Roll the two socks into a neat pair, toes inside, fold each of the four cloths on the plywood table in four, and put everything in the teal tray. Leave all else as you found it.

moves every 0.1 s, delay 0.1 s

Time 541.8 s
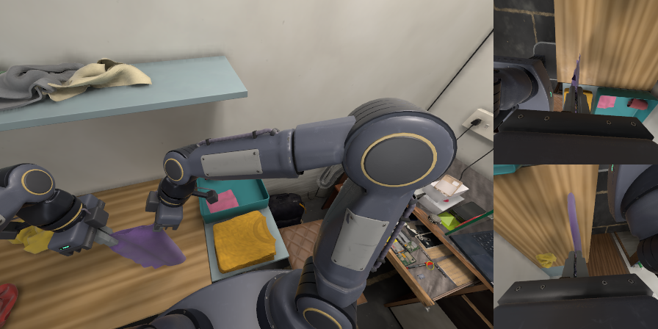C547 R438613295450584480529494404002e538533290 L413616287516599499471506596002e420535215

R489515479496500498500 L488514478495500500500
R494520482496500498500 L493519481495500499500
R497526484496500497500 L496526483495500499500
R499531489495500496500 L497531487495500499500
R500533493496499496500 L498532492496500499500
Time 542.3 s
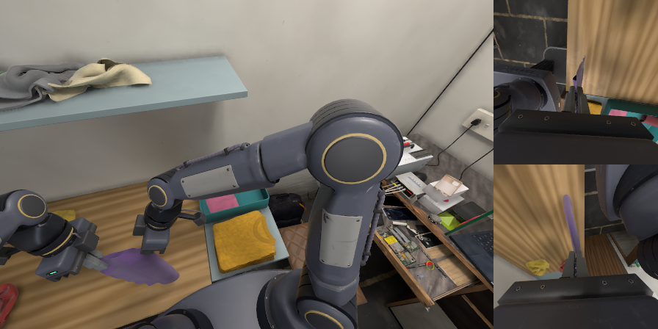C547 R434625286455585473528485405002e528535293 L409628278518598490472515595002e420535218

R500532500497499497500 L498529498496499499500
R499527506497500498500 L498525505497500499500
R499524513497500498500 L497523512498500499500
R498522518497500497500 L496521517498500499500
R497523522497499497500 L496521520497500499500
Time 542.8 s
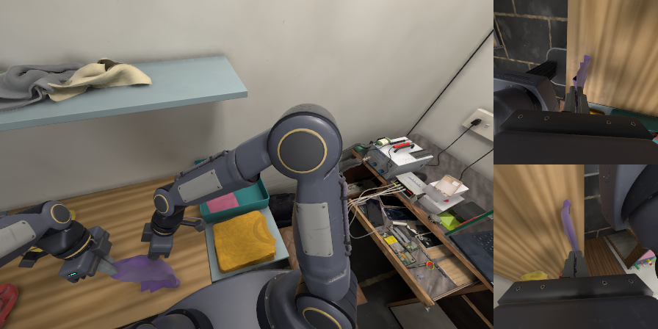C547 R432639289459586468528478407002e518541302 L407643281521597484472521594002e415534235

R497524524498499497500 L495522522497499499500
R497525525498500498500 L495524523498499499500
R496526526498500498500e483520519 L494525524498500499500
R495528530498500498500 L493526528498500499500
R494527532498500497500 L492526530498500499500
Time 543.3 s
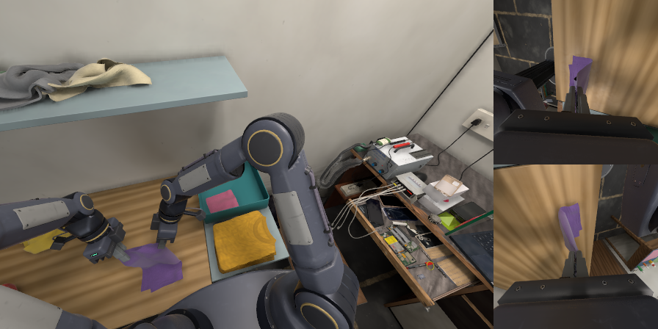C547 R429653302463586464528473408002e509552312 L404656294524595479472527592002e409541258

R494528533497500497500 L492526531498500499500
R494528532497499498500 L492526531497500498500
R494527531498499498500 L492525529496499498500
R495526530 L493525527495499498500
R495526529500500499500 L493524526494500498500
